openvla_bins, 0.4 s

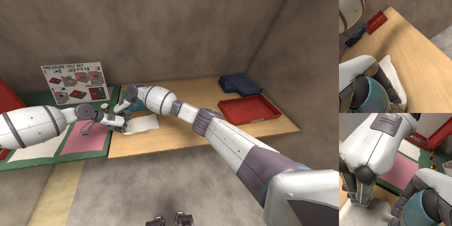R -314 46 816, -2 71 71, -99 8 -11, 0, tips 22 46 152, 25 70 153, 9 55 80. L -307 114 758, 1 56 83, -97 20 -13, 0, tips 22 -44 154, 25 -65 155, 9 -56 78. Base. Camera 700, 0 -64 -77

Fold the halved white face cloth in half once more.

128 128 128 128 128 128 50 127 117 129 126 139 129 128 128 133 128 128 128 128 128 128 0 128 128 128 128 128 128 128 128 128 128 128 128
